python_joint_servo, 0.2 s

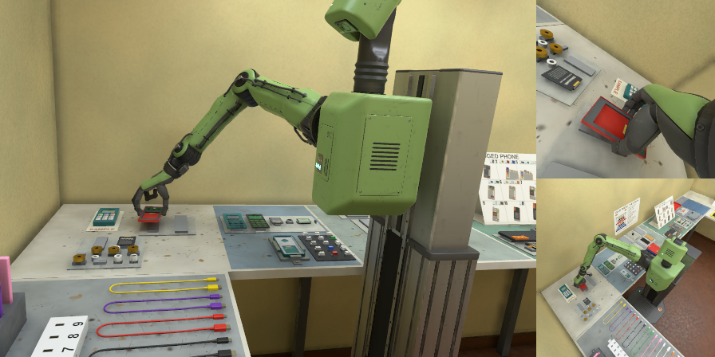R joints -54 116 86 0 120, 500 -512 50, 1 0 -100, 100 -9 2, 58, tips 16 9 124, 24 82 126, 6 82 125, -10 42 57. Torso joints 631. Base. Camera 418 767 478, -22 -95 -23, -98 21 7
arm.servo_j([-0.941, 2.029, 1.508, -0.002, 2.100])
arm.gripper.move(0.058)
arm.move_thumb(0.016, 0.009, 0.124)
arm.move_index(0.024, 0.082, 0.126)
arm.move_middle(0.006, 0.082, 0.125)
arm.move_ring(-0.010, 0.042, 0.057)
torso.move(0.631)
base.move(0.000, 0.000, 0.000)

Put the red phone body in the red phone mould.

arm.servo_j([-0.924, 2.016, 1.508, 0.010, 2.086])
arm.gripper.move(0.043)
arm.move_thumb(0.016, 0.020, 0.124)
arm.move_index(0.023, 0.077, 0.126)
arm.move_middle(0.006, 0.076, 0.125)
arm.move_ring(-0.010, 0.042, 0.056)
torso.move(0.659)
